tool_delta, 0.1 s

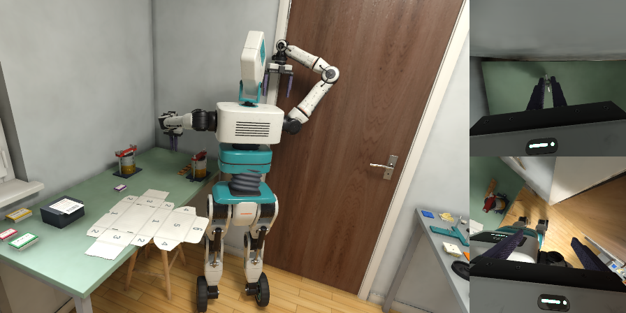R 256 223 1541, 0 100 0, 99 0 17, 128. L -387 722 1836, 3 99 14, 98 0 -22, 17. Base. Camera 1566, 3 38 93, 100 -9 0

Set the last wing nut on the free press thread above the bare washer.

R500500500 L496520456498500507492 B500500500
